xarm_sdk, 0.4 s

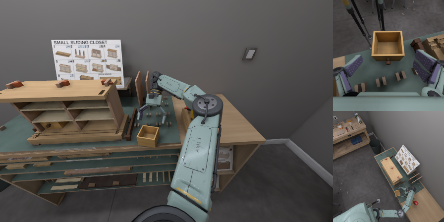R 691 54 99, -67 19 -71, 27 96 1, 120. Base. Camera 243 -4 510, 80 -5 -60, -6 -100 0
arm.set_servo_cartesian([691.4, 54.0, 98.9, 179.5, -44.5, 164.7])
arm.set_gripper_position(850)
base.move(0.0, 0.0, 0.0)

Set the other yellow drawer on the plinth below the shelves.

arm.set_servo_cartesian([692.8, 52.6, 96.1, 179.8, -44.9, 165.4])
base.move(0.0, 0.1, 0.0)
